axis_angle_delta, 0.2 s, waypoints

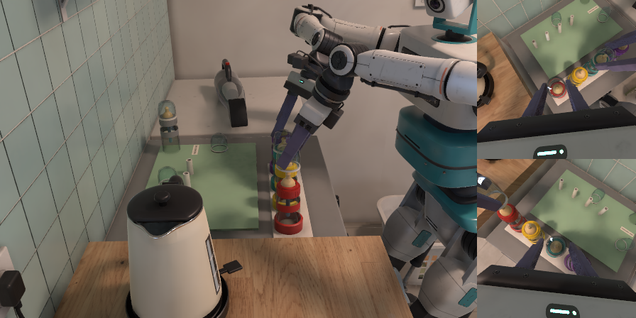R 472 -40 150, 45 14 -88, 30 -95 0, 66. L 505 137 194, 37 -28 -88, -60 -80 0, 48. Base. Camera 738 1024 679, -12 -87 -47, -99 16 -4

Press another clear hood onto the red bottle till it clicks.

right position: 0.0 0.1 0.0; gripper: 6.7
left position: 0.0 0.0 0.0; gripper: 4.0
